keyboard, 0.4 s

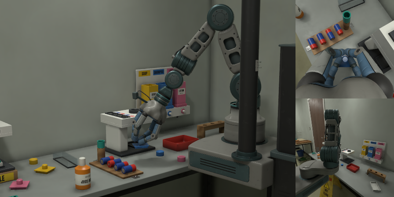R -43 433 1686, -54 83 -9, 47 39 80, 17, tips 0 -9 158, 11 0 158, 0 27 157, -23 0 157. Base. Camera 528, 0 16 99, 100 1 0

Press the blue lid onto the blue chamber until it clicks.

> d31 r73 w49 i1 e11 l1 x15 index 1 0 0
